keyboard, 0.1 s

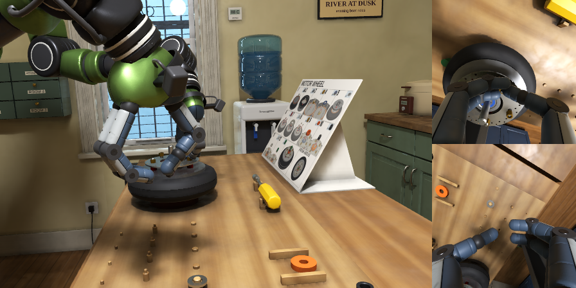R -77 115 413, 0 100 0, -81 0 -59, 16, tips 0 -17 130, 12 16 131, -12 16 131. L -60 176 775, 0 100 1, 38 1 -93, 0, tips 0 6 127, 12 0 127, -12 -12 131. Base. Camera 284, -1 18 98, 100 4 0

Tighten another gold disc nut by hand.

L> a1 e7 thumb 0 0 2 middle 0 1 -2
